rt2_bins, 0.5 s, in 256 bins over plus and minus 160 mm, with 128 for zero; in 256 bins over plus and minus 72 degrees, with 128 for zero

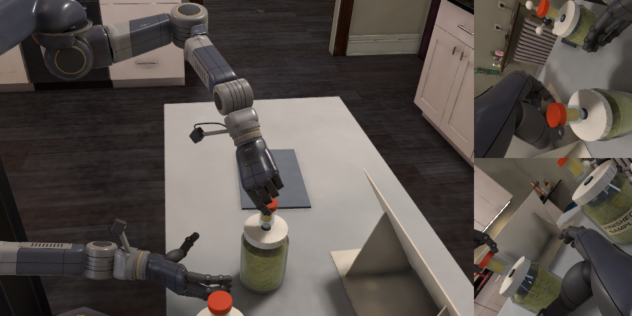R 502 41 137, 64 77 -4, 77 -64 0, 96, tips 15 -26 115, 21 120 115, 4 121 116, -13 120 113, -28 114 95. L 587 135 233, 40 15 -90, -35 94 0, 21, tips 11 -20 124, 15 -68 124, 7 -45 63, -10 -43 56, -22 -41 51. Base. Camera 766 -584 856, -27 78 -57, 94 34 2

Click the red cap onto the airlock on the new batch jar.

0 128 128 128 128 128 128 0 128 128 128 128 128 128 128 128 128 128 128 128 128 128 128 127 128 136 128 128 128 237 128 128 128 128 128 128 128 128 128 128 128 128 128 128 128 128 128 128
